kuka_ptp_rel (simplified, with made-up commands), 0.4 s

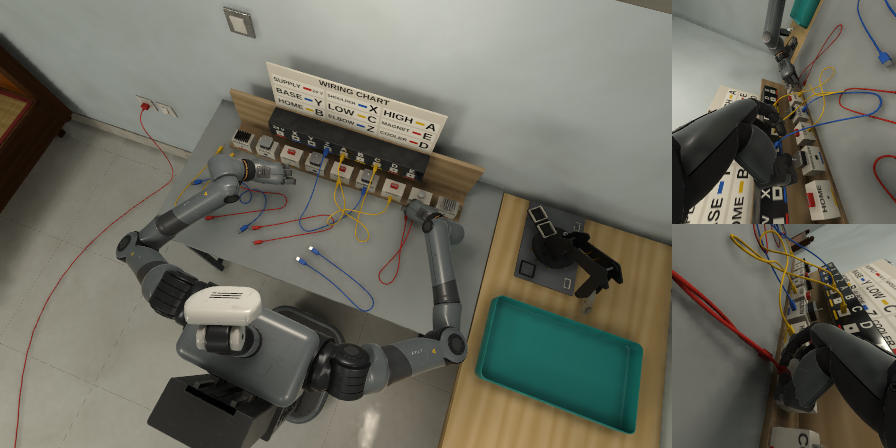R joints 35 56 -40 84 99 -40 -83, 672 -242 832, 52 6 -85, 12 98 14, 1, tips 17 32 108, 25 55 109, 6 45 63, -14 44 56. L joints 8 58 -6 133 68 -59 -40, 535 197 1006, 54 0 -84, -23 96 -15, 15, tips 18 -24 108, 26 -68 109, 6 -43 74, -13 -40 66. Torso joints 646. Base. Camera 95 -193 2108, 31 14 -94, 41 -91 0

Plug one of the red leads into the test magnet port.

R: PTP_REL {A1 -3.83, A2 -0.32, A3 2.52, A4 2.07, A5 -0.08, A6 5.43, A7 -6.04}
R: GRIP(0.0)
R: SET_thumb({thumb_x 0.6, thumb_y 1.3, thumb_z -0.4})
R: SET_index({index_x 0.0, index_y -1.0, index_z -0.5})
L: PTP_REL {A1 0.08, A2 -0.02, A3 -0.09, A4 -0.08, A5 -0.02, A6 0.00, A7 0.00}
L: GRIP(15.4)
